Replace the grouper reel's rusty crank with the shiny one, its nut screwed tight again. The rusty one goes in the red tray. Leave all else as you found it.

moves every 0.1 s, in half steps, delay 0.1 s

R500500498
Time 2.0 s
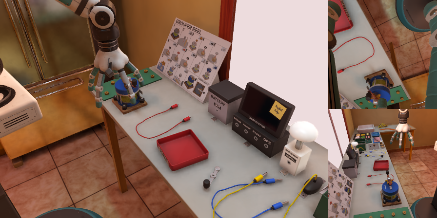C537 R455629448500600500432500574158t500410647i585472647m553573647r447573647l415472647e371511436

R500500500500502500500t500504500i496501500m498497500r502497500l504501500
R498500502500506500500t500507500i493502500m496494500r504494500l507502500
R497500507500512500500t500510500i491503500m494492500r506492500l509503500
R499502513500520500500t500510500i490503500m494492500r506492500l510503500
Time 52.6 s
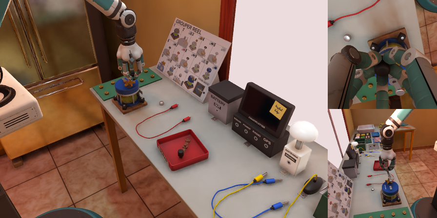C537 R461654512501600501426500567014t500484645i515495646m509512645r491512646l486495646e398525464

R502504498500502502500
R502510498500504502500
R502514498501504504500
R502514498501504504500t500529477i458513458r524464457l541511461
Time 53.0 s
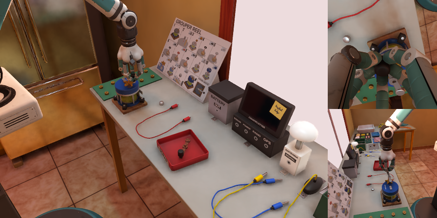C537 R461656512500600501427499569014t500484645i515495646m509512645r491512646l486495646e399526465

R502510498501504504500
R500508498
R499506496
R499504496
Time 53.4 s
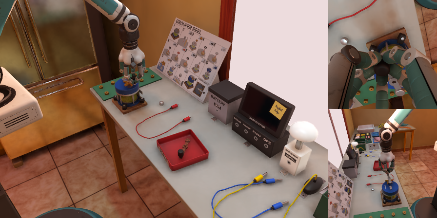C537 R461658512497600502429497570014t500484645i514495646m509511645r491511646l486495646e401528466

hold
hold
hold
R500504498
R500508498498500498500
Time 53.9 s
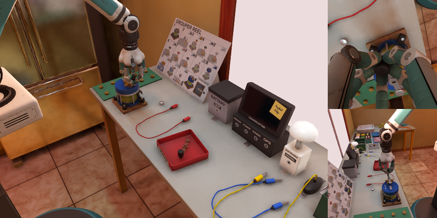C537 R461659512498600502429497570014t500484645i514495646m509511645r491511646l486495646e401528466

R500510498
R500512498496500499500t500524483i465511470m480473474r520470470l534510472
R500508498t500509495i486504492m492490493r508488492l513504493
R500504498500500498500t500499500i500500501m500499500r500500501l500500501
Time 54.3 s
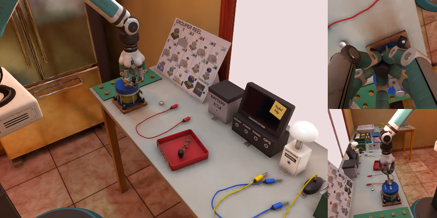C537 R461662512498600499429499570014t500484645i515494646m509512645r491511646l485495646e402529468

Ri501500500m500501500r500501500l499500500
R499500496t500500499r500500499
Rt500500499i500500499m500501499r500500499
Rt500498499i502500499m501502499r499502499l499499499
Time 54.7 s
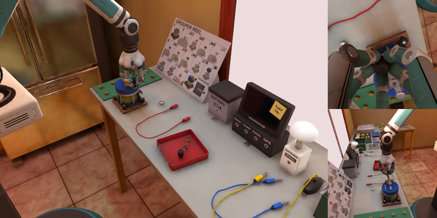C537 R461662512499600499429500570019t500481646i517494647m510513646r490513647l483494647e402529468

Rt500493500i508498499m505506500r495507499l493497499
Rt500491501i509498499m506509501r493510499l490497499
Rt500494501i506498500m505507501r495507500l492498500
R500496498t500498501m502503501r498503501l496499501
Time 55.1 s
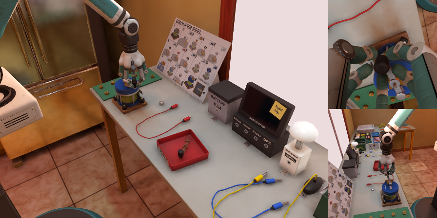C537 R461662512499600499429500570034t500474646i524492646m514519646r485520645l477492646e402529468

R500494498
R500490498
R500486498
R500476498500498500500
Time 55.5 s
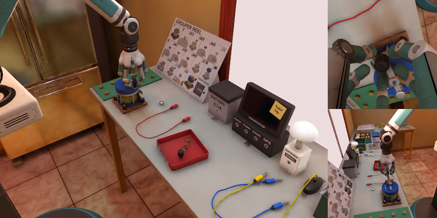C537 R461661512499600499429500570037t500473647i525491646m515521646r484521646l474491647e402529468

R504460501
R515454505500494500500
R539470518500484500500
R560496530502474500500
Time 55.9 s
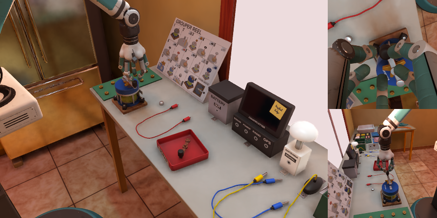C537 R463654513499600499427500568037t500473647i525491646m515521646r484521646l474491647e400527466

R575524537502470500500
R577544537500468498500
R568564532500466498500
R553578526502464498500
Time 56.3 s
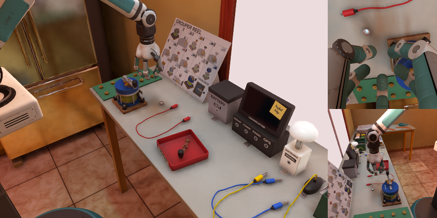C537 R480660522499600499412500548037t500473647i525491646m515521646r484521646l474491647e410538472

R538590516502464498500
R525594511502466500500
R513590505502466500500
R504576501502470498500
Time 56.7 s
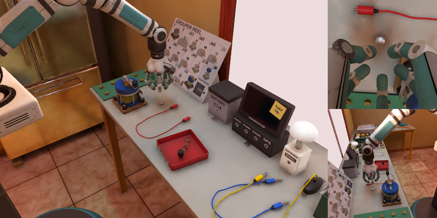C537 R487677526499600499404499526037t500473647i525491646m515521646r484521646l474491647e420554479

R500552500502478498500
R500528498502486498500
R500512498
R500502498500498500500
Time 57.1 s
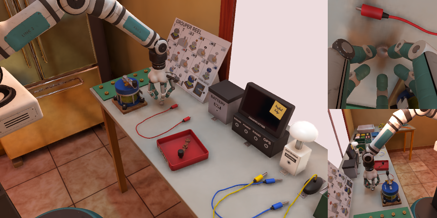C537 R488690526500600500400500508037t500473647i525491646m515521646r484521646l474491647e424562481

hold
hold
R497508497
R498518498
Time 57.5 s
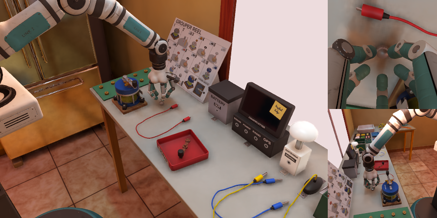C537 R488691526500600500400500508037t500473647i525491646m515521646r484521646l474491647e424562481

R500532498
R500540498t500502500i499501500m499499500r501499500l502501500
R500532498t500505500i496502500m497497500r503496500l505502500
R500518498t500505500
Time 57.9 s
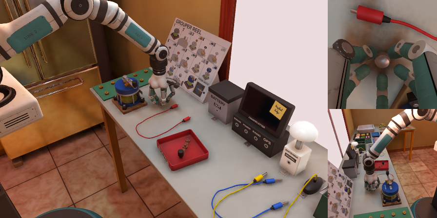C537 R488698526500600500400500508036t500474647i525492646m515521646r485521646l475492647e425567482

R500506498t500505500i496501500m497496500r503496500l505502500
Rt500505500i496501500m498496500r503496500l505502500
R500500498t500505500i496501500m498496500r503496500l505502500
Rt500505500i496502500m497496500r503496500l505502500
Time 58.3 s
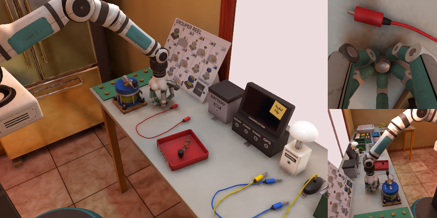C537 R488700526500600500400500508024t500481647i520493646m512516646r488516647l481494647e426569482

Rt500500499i496502500m497496500r501500500l505502500
Rt500499500i495502500m500500499l501500500
R499498496t500506497i494502497m496494496r505493496l507502496
R497488497t500513494i486504491m490487491r510486491l516505490
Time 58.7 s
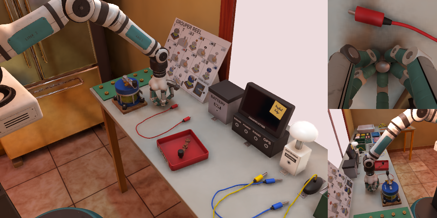C537 R488700526500600500400500508022t500481647i517495648m511515647r489516647l483495648e426569482

R498472498t500516492i481506487m487482488r513481487l522507486
R498446498500494500500m487483488l520506487
R495422497500488500500i481506488r513483487
R489404498500480500500t500515492m487483487l520506487
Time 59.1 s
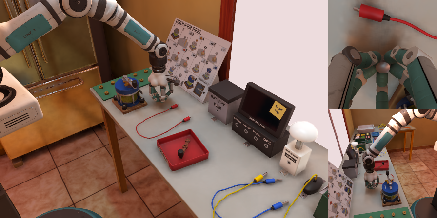C537 R488692526500600500400500505018t500484646i517495646m511514646r489514646l485495646e425564481

R481396498500472500500i480505488r514483487
R469396496500470500500t500516491i479506486m486481486r515482486l521507486
R456402495500468502500t500517490i478506486m485481485r515481485l522507486
R440414495500468502500
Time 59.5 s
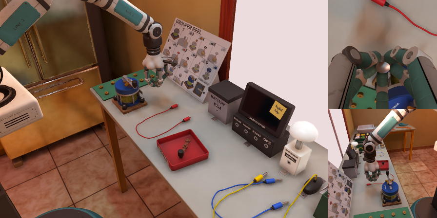C537 R483670526501600500401501484018t500484646i517495646m511514646r490514646l485495646e417549477

R423426494498468500500
R409444493498468500500
R404462492500470502500
R417486493500472502500
